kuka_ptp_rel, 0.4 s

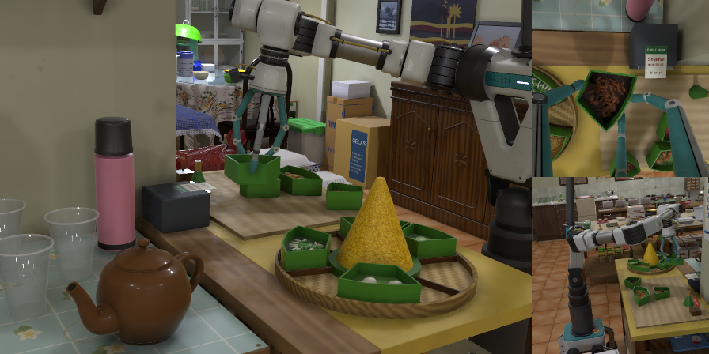R joints 114 46 -94 89 -89 96 -15, 618 -229 154, 13 -10 -99, -56 -83 1, 71, tips 0 -78 198, 20 14 200, -19 14 200. Torso joints 242. Base. Camera 1340 881 463, -54 -80 -25, -83 56 3

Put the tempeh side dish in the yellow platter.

PTP_REL {A1 -2.54, A2 -8.09, A3 3.48, A4 -6.38, A5 2.18, A6 -2.99, A7 -34.36}
GRIP(56.5)
